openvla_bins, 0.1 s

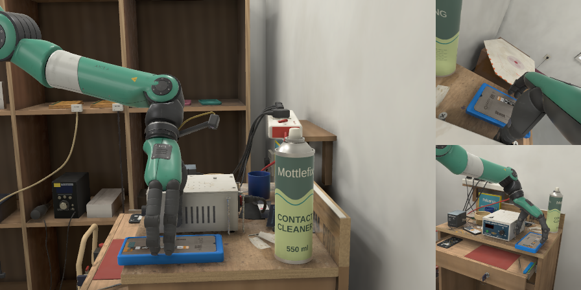R -87 156 839, 2 98 18, -6 18 -98, 107, tips 23 -6 153, 30 121 155, 6 121 154. Camera 340, -2 -98 -18

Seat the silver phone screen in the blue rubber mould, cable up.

128 125 126 127 127 122 232 128 128 128 128 128 128 128 127 128
